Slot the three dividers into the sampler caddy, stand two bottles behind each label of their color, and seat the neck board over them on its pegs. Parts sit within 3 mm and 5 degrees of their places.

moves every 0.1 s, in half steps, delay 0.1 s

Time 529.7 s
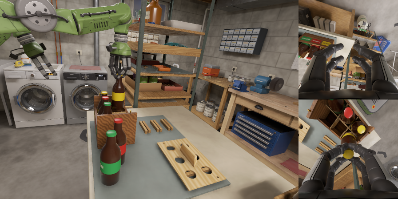C521 R469540432500600500409500541000t519495647i518506647m482504647r482494646e414490379 L384548439541590516445510583023t519520646i518480647m482480646r482520646e299538410

R491498499
R492498498501500503500
R494500499
R497506498
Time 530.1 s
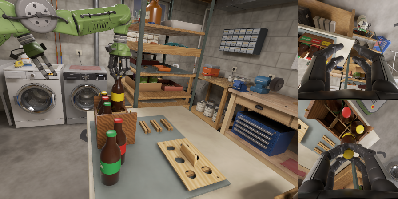C521 R468540433499600500409499541000t519495647i518506647m482504647r482494646e413490380 L384548439541590516445510583023t519520646i518480647m482480646r482520646e299538410

R498512496
R498518496
R498532496
R498546496
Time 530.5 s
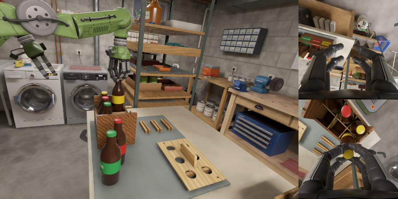C521 R468545433499600500409499541000t519495647i518506647m482504647r482494646e413492380 L384548439541590516445510583023t519520646i518480647m482480646r482520646e299538410

R498554496
R498554496
R496542495501500498500
R498526496
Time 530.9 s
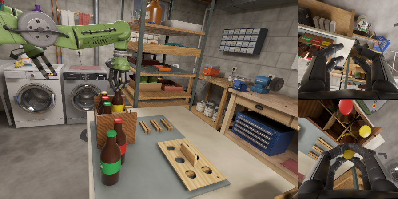C521 R468557433498600500409499541000t519495647i518506647m482504647r482494646e413500379 L384548439541590516445510583023t519520646i518480647m482480646r482520646e299538410

R497514498
R498508496
R498506496
R498504496
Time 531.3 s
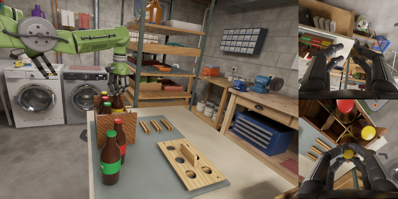C521 R468561433499600500409499541000t519495647i518506647m482504647r482494646e413503379 L384548439541590516445510583023t519520646i518480647m482480646r482520646e299538410

hold
hold
R498500496t499516491i500476486m500477487
Rt499508495i500485491m500487492r500512493
